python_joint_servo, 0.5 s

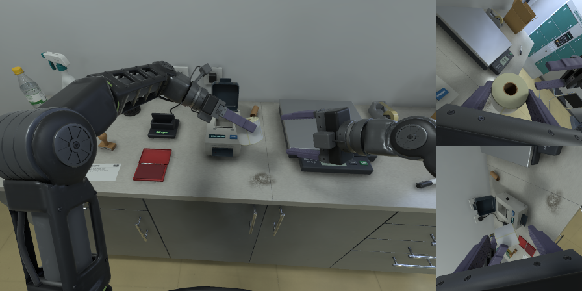R joints -56 -32 -45 128 -15 34 69, 481 -157 247, 61 55 -57, -54 -23 -81, 80. L joints -20 29 -15 85 50 72 112, 544 -48 218, -5 -86 -51, -82 -26 51, 69. Torso joints 537. Camera 52 4 646, 69 4 -73, 6 -100 0
right.servo_j([-0.986, -0.558, -0.780, 2.227, -0.270, 0.591, 1.207])
right.gripper.move(0.080)
left.servo_j([-0.343, 0.515, -0.259, 1.484, 0.867, 1.265, 1.959])
left.gripper.move(0.069)
torso.move(0.537)

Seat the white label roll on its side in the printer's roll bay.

right.servo_j([-1.002, -0.560, -0.753, 2.214, -0.316, 0.628, 1.179])
left.servo_j([-0.373, 0.501, -0.225, 1.534, 0.906, 1.260, 1.986])
left.gripper.move(0.060)
